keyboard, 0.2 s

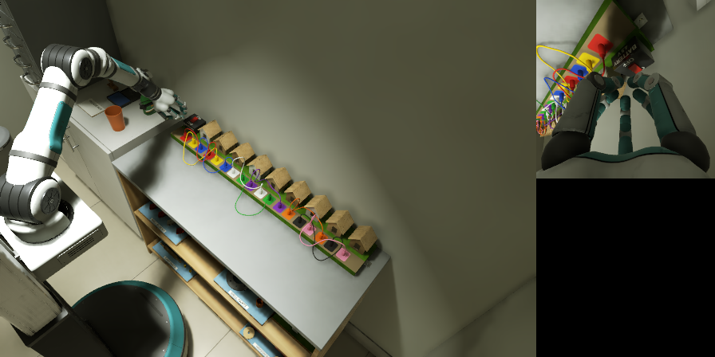R -319 1055 1228, 48 84 26, 64 -54 55, 22, tips 0 -18 147, 17 -6 147, 12 16 146, -11 15 147, -18 -6 147. Base. Camera 1203, 4 77 64, 100 -6 0

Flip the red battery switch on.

> d15 r4 w21 i1 q1 j5 x8 thumb 0 4 0 index -3 0 0 middle -2 -3 0 ring 2 -2 0 little 2 2 0
